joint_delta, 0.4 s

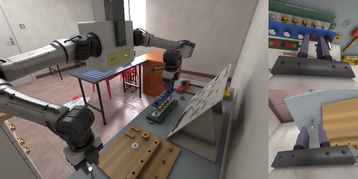R joints 63 84 -82 111 80 -74 27, 390 -487 69, -1 -1 -100, -1 100 -1, 26. L joints 77 27 -86 117 79 -94 90, 415 48 133, 0 0 -100, -1 100 0, 23. Torso joints 311. Base. Camera 676 -587 472, -56 68 -47, 78 62 -4

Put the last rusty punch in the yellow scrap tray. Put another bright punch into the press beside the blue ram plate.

R481491492481492530493500 L483499488493477512496500 B500500500
